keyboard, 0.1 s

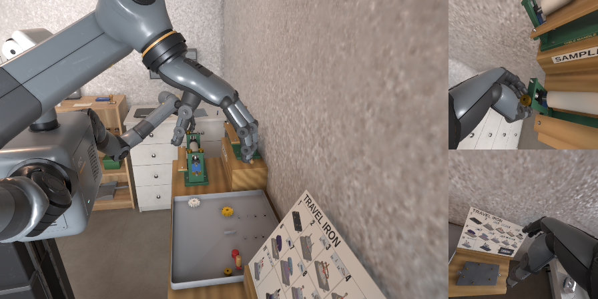R -18 185 405, 0 100 0, 98 0 -21, 96, tips 17 -13 122, 29 106 123, 6 107 125, -18 107 121. L -197 576 1411, 0 100 0, -68 0 -73, 30, tips 17 -24 123, 26 -70 125, 6 -70 125, -13 -40 66. Base. Camera 775, 0 44 90, 100 -1 0

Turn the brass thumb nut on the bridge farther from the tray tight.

L> q12 x1
